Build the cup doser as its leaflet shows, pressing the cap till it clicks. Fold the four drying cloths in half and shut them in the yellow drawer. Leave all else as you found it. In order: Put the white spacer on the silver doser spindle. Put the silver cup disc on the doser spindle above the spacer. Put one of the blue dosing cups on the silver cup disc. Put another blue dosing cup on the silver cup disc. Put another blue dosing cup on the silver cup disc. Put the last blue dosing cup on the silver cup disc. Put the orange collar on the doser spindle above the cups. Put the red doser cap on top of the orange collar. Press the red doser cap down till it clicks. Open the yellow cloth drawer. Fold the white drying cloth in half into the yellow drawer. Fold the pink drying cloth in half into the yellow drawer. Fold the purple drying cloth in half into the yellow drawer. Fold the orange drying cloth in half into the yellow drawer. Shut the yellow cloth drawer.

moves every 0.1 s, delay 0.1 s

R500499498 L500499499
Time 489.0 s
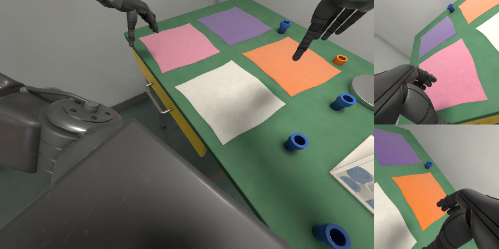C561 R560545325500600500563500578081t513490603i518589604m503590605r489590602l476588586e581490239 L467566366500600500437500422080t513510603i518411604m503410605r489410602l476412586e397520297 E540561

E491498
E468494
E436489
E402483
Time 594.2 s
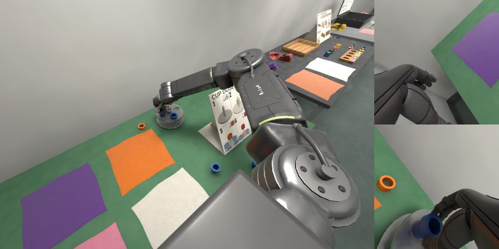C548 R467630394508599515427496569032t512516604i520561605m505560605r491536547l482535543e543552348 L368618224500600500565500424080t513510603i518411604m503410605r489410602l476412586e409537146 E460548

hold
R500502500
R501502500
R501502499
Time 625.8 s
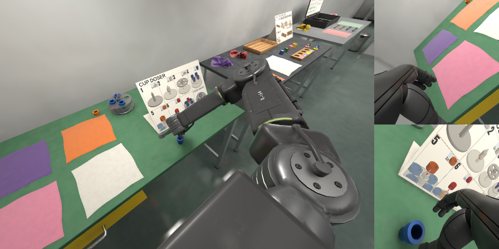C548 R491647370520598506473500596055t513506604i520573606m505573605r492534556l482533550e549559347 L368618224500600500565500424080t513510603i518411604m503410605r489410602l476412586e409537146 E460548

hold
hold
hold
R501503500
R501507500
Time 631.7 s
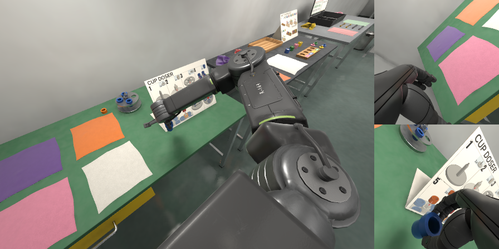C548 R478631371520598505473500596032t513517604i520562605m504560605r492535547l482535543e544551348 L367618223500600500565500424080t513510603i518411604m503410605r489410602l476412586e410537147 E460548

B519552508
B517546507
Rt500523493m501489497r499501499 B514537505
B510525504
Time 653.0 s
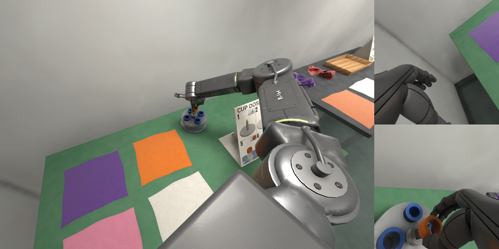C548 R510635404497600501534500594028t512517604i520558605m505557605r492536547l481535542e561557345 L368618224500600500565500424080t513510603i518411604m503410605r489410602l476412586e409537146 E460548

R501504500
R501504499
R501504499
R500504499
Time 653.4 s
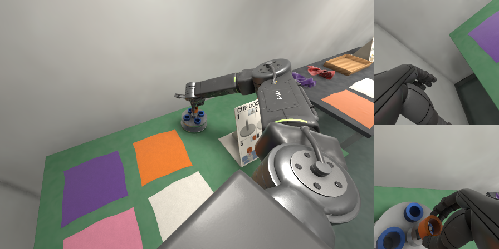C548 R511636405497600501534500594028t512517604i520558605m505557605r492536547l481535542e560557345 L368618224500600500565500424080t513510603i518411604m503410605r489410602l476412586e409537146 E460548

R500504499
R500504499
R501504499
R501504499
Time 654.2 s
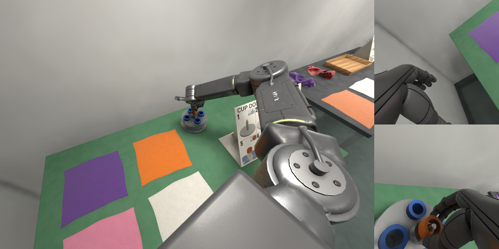C548 R510640404497600501534500594028t512517604i520558605m505557605r492536547l481535542e559559345 L368618224500600500565500424080t513510603i518411604m503410605r489410602l476412586e409537146 E460548

R500504500
R500504500
R501503499
R501503499
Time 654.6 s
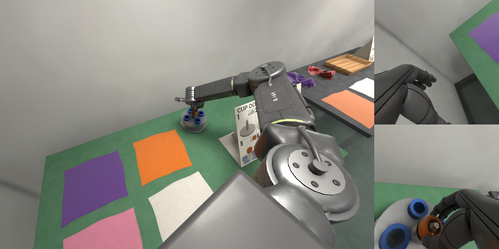C548 R510641405497600501534500594028t512517604i520558605m505557605r492536547l481535542e559559345 L368618224500600500565500424080t513510603i518411604m503410605r489410602l476412586e409537146 E460548

hold
hold
hold
hold
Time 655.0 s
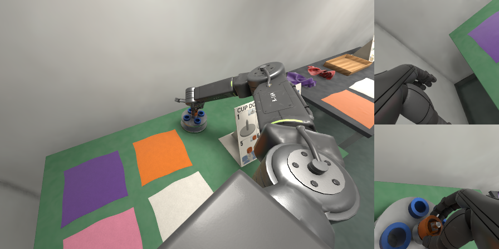C548 R510642405497600501534500594028t512517604i520558605m505557605r492536547l481535542e558560345 L368618224500600500565500424080t513510603i518411604m503410605r489410602l476412586e409537146 E460548

hold
Rt501513497i499493498m500494498
Rt501500500i500499500m500499500
Rt500499500i500501500m500501500
Rt500499500i500502500m500502500
Rt500499500i500502500m500503500
Rt500498500i500503500m500503500
Rt500494500i500508500m500508500r500498502l500499503
Ri500509500m500509500r500499503
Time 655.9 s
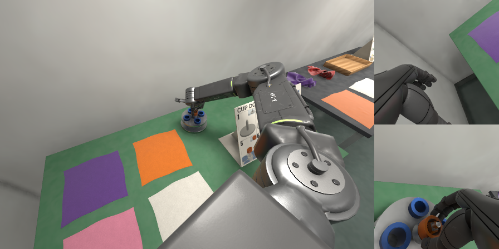C548 R510642405497600501534500594034t512514604i520561605m505560605r492536547l481535542e558560345 L368618224500600500565500424080t513510603i518411604m503410605r489410602l476412586e409537146 E460548

Rr500498505l501498505
Rr500500504l500500503
Rr500500502l500500502
Rr500500502l500500501
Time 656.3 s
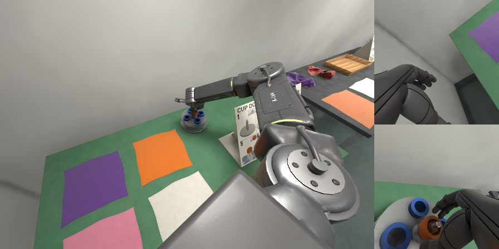C548 R510642405497600501534500594049t512509604i520570605m505570605r492534552l482533547e558560345 L368618224500600500565500424080t513510603i518411604m503410605r489410602l476412586e409537146 E460548

Rl500500501
Rr500500502
Rt500501500r500499502l501499502
hold
Rr500500501
hold
R501498499
R501494499e498493501 L501495499e499496501
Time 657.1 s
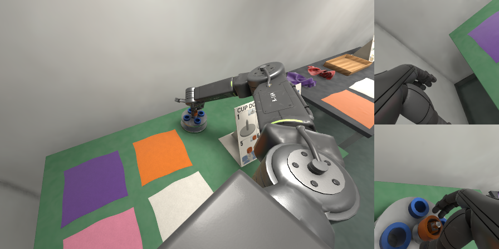C548 R510642405497600501534500594048t512509604i520570605m505570605r492534556l482533550e558560345 L368618224500600500565500424080t513510603i518411604m503410605r489410602l476412586e409537146 E460548

R501486499e498484501 L501486499e499487501
R500477499e498477501 L501476499e500479500
R501470499e500473500 L501470499e500473500
R501467499e500471500 L501468499e500471500
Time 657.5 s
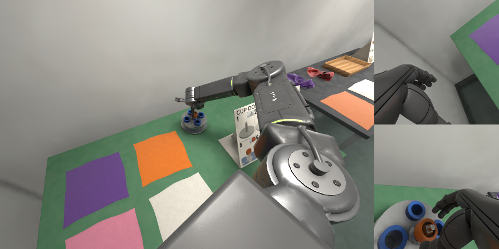C548 R511642404497600501534500594048t512509604i520570605m505570605r492534556l482533550e558559345 L368617224500600500565500424080t513510603i518411604m503410605r489410602l476412586e410536146 E460548

R501469499e499471500 L501470499e499471501
R501476500e497474501 L500476499e497475501
Re496483501
L500493500
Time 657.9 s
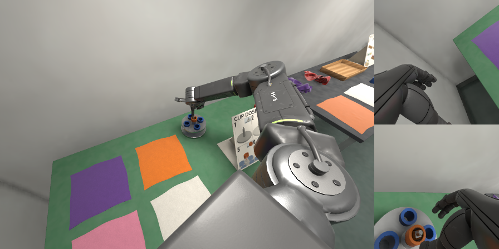C548 R510642405497600501534500594048t512509604i520570605m505570605r492534556l482533550e558560345 L368618223500600500565500424080t513510603i518411604m503410605r489410602l476412586e409538146 E460548

R500498499 L501498500
hold
hold
hold
R505494497500499500500t500499500
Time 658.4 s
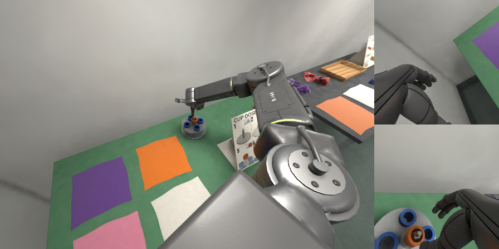C548 R510643404497600501534500594048t512509604i520570605m505570605r492534556l482533550e558559345 L368618224500600500565500424080t513510603i518411604m503410605r489410602l476412586e409537146 E460548

R509489494
R515483491500498499500
R519480489
R521477488499498498500
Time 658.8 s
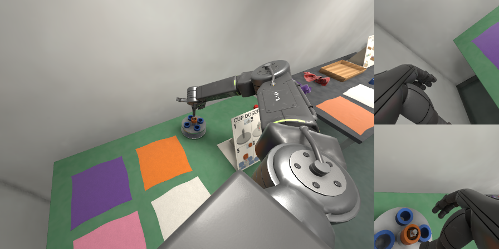C548 R513640403498600501533500594049t512508604i520570605m505570605r492534556l482533550e562558344 L368618224500600500565500424080t513510603i518411604m503410605r489410602l476412586e409537146 E460548

R521477487499498498500
R518479489
R515483491500498499500
R510489494
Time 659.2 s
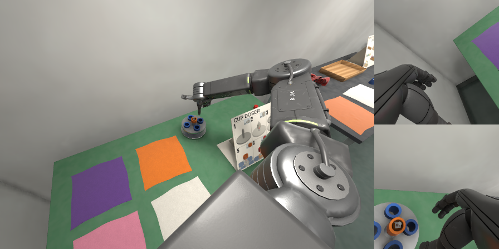C548 R519633400499600500531500595049t512508604i520570605m505570605r492534556l482533550e571555341 L368618224500600500565500424080t513510603i518411604m503410605r489410602l476412586e409537146 E460548

hold
hold
hold
hold
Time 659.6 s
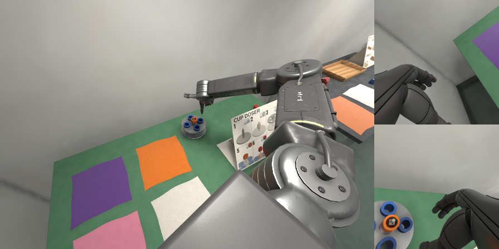C548 R521630398500600500529500596049t512508604i520570605m505570605r492534556l482533550e574555339 L368618224500600500565500424080t513510603i518411604m503410605r489410602l476412586e409537146 E460548

B499497501
B497489506
B494478513
B491466519
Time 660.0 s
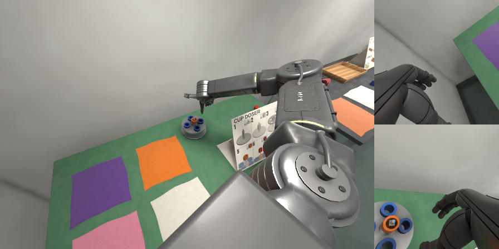C548 R522630398500600501529499596049t512508604i520570605m505570605r492534556l482533550e576555339 L368619224501600500565500424080t513510603i518411604m503410605r489410602l476412586e409537147 E460548

B489456524
B488448529
B486443532
B485440534
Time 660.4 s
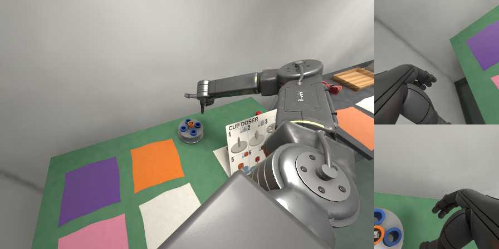C548 R522630399500600500530500596049t512508604i520570605m505570605r492534556l482533550e573555337 L368618224500600500565500424080t513510603i518411604m503410605r489410602l476412586e405537146 E460548

B485440534
B486442532
B487447529
B489454526
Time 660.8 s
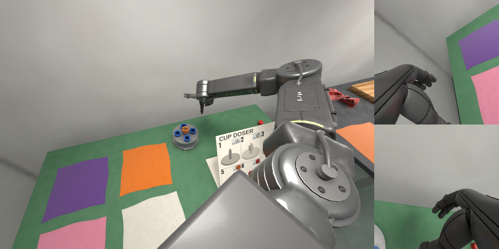C548 R521630398500600500529500596049t512508604i520570605m505570605r492534556l482533550e572555338 L367618224500600500565500424080t513510603i518411604m503410605r489410602l476412586e405537146 E460548

B491463521
B493474514
B496486507
B498494503
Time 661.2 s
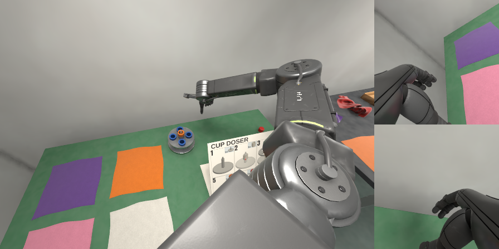C548 R520630398500600500529500596049t512508604i520570605m505570605r492534556l482533550e572555338 L367618223500600500565500424080t513510603i518411604m503410605r489410602l476412586e406537145 E460548

B496491502
B490481503
B485469504
B480460505
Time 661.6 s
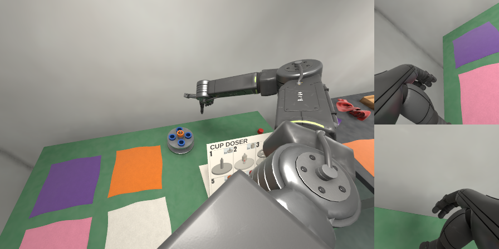C548 R523629398501600501529499596049t512508604i520570605m505570605r492534556l482533550e576555340 L369620224501600500565499424080t513510603i518411604m503410605r489410602l476412586e411537147 E460548

B476452506
B474446508
B473442509
B472441509
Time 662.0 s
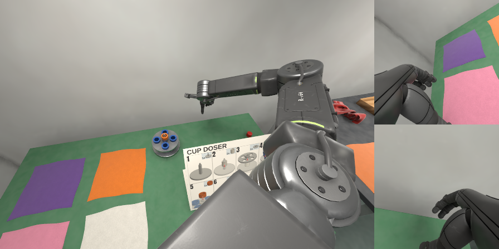C548 R521630398500600500530500596049t512508604i520570605m505570605r492534556l482533550e571555338 L368618224500600500565500424080t513510603i518411604m503410605r489410602l476412586e405537146 E460548

B471442508
B472444508
B475448507
B478455506
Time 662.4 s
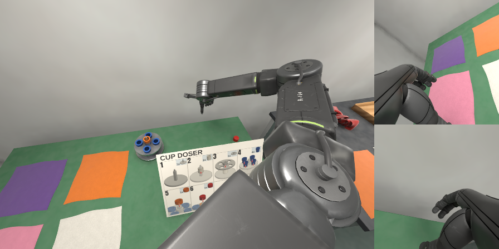C548 R521630398500600500529500596049t512508604i520570605m505570605r492534556l482533550e571555338 L368618224500600500565500424080t513510603i518411604m503410605r489410602l476412586e405537146 E460548

B482463505
B487473504
B492483503
hold
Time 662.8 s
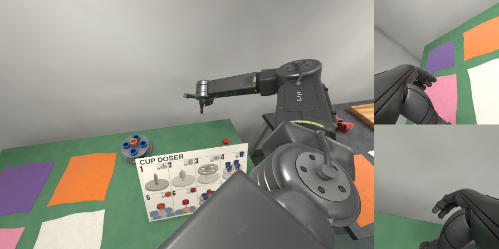C548 R520630398500600500529500596049t512508604i520570605m505570605r492534556l482533550e571555339 L367618223500600500565500424080t513510603i518411604m503410605r489410602l476412586e406537145 E460548

hold
hold
hold
hold
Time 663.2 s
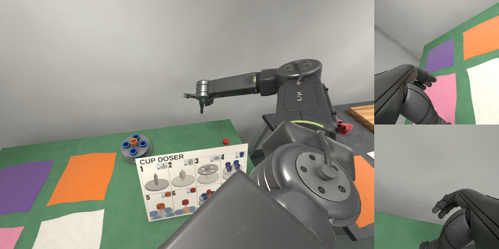C548 R521630398500600500529500596049t512508604i520570605m505570605r492534556l482533550e574555340 L368619224500600500565500424080t513510603i518411604m503410605r489410602l476412586e409537146 E460548

hold
hold
hold
hold
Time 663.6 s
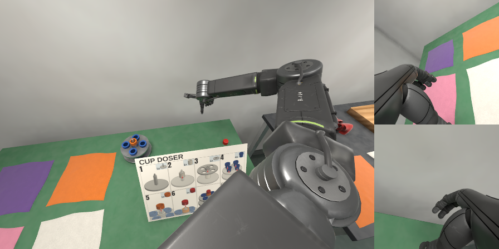C548 R521630398500600500529500596049t512508604i520570605m505570605r492534556l482533550e574555339 L368618224500600500565500424080t513510603i518411604m503410605r489410602l476412586e409537146 E460548

R503503497500502500500
R508507495500504500500
R514513492500508500500
R518517490500511500500
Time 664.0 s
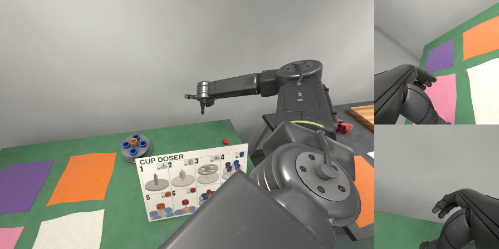C548 R523631398500600500532500595049t512508604i520570605m505570605r492534556l482533550e575555339 L368618224500600500565500424080t513510603i518411604m503410605r489410602l476412586e409537146 E460548

R522521488500513500500
R524524487500514500500
R525526486500515500500
R526527485500516500500
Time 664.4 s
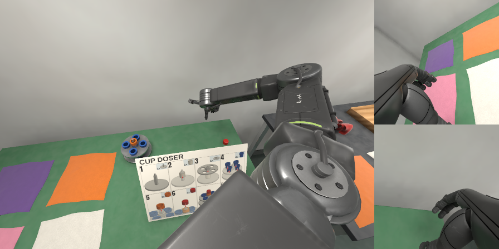C548 R529638394500600500544500590049t512508604i520570605m505570605r492534556l482533550e576557338 L368618224500600500565500424080t513510603i518411604m503410605r489410602l476412586e409537146 E460548

R527527485500516500500
R527526485500516500500
R527526485500516500500
R527527485500516500500
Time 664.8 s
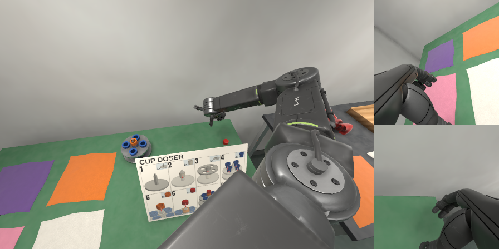C548 R538648389500600500561500579049t512508604i520570605m505570605r492534556l482533550e576559338 L368618224500600500565500424080t513510603i518411604m503410605r489410602l476412586e409537146 E460548

R527527486500516499500
R526527486500516499500
R526526486500516500500
R526526485500516500500
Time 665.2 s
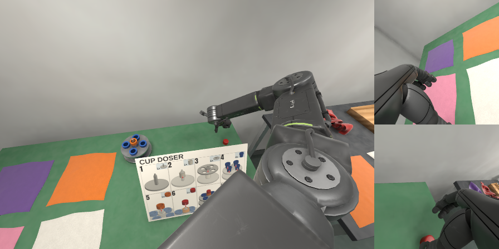C548 R547657385500600500575500567049t512508604i520570605m505570605r492534556l482533550e576562338 L368618224500600500565500424080t513510603i518411604m503410605r489410602l476412586e409537146 E460548

R525525486500515500500
R523522487500514500500
R518518489500511500500
R514513492500508500500
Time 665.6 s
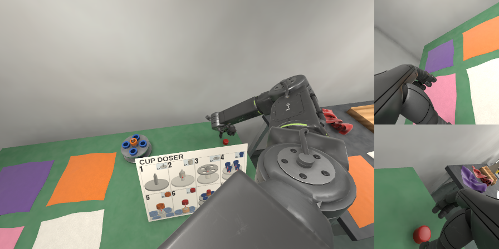C548 R555665381500600500585500553049t512508604i520570605m505570605r492534556l482533550e575565338 L368618224500600500565500424080t513510603i518411604m503410605r489410602l476412586e409537146 E460548

R509508494500505500500
hold
hold
R501500499
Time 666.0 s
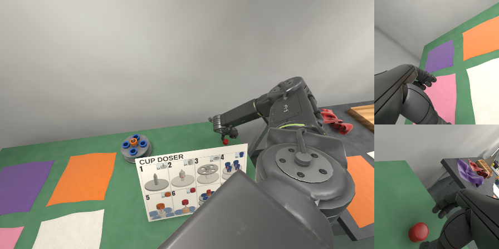C548 R558668379500600500588500548049t512508604i520570605m505570605r492534556l482533550e575567338 L368618224500600500565500424080t513510603i518411604m503410605r489410602l476412586e409537146 E460548

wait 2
R500503500t501503500i500499500m500499500
R500508500t501511499i499495499m500495499r500500498l500500499
R501513500t500505500i500498500m500498500r500500499l500500499
R501516500t500498500m501500500r499500500l500501500
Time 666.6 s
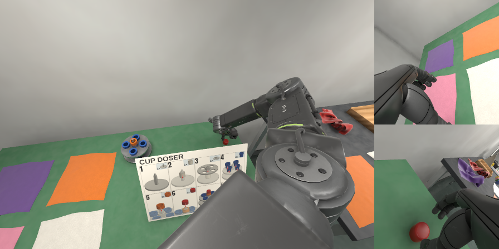C548 R558670379500600500588500548040t513514604i520567605m505567605r492534555l482533550e574567338 L368618224500600500565500424080t513510603i518411604m503410605r489410602l476412586e409537146 E460548

R501518500i500502500r500500501l500500501
R501518499i500501500
R501516499
R501513499500500500500
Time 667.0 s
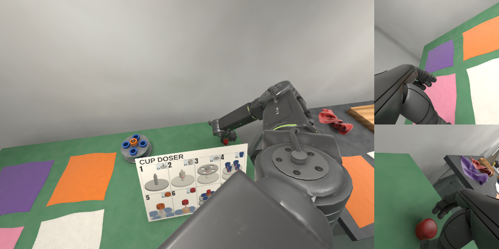C548 R558676380500600500588500548045t513510604i520569605m506568605r492534555l482533550e571571339 L368618224500600500565500424080t513510603i518411604m503410605r489410602l476412586e409537146 E460548

R501508499
hold
hold
hold
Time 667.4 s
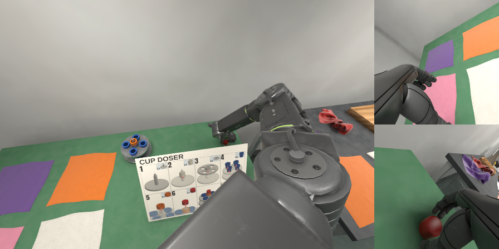C548 R558678379500600500588500548046t513510604i520569605m506568605r492534556l482533550e569573339 L368618224500600500565500424080t513510603i518411604m503410605r489410602l476412586e409537146 E460548

Rt500503500i500497500m500498500
Rt500506500i500495500m500495500
Ri500495500
Rt500504500i500495500m500495500
Rt500504500i500495500m500496500
Ri500495500m500496500
